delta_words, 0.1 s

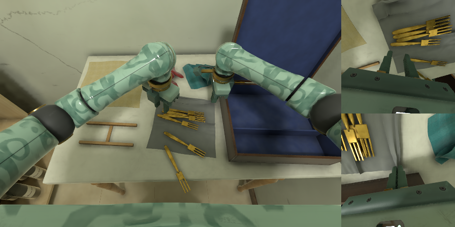R 176 535 403, 0 100 -1, 0 1 100, 2. L -31 479 328, 0 100 1, 80 1 -60, 30. Base. Head 0 58. Camera 565, 0 85 53, 100 0 0

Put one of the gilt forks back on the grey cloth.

R open 1 L right 1 near 17 cw 7 B500500500
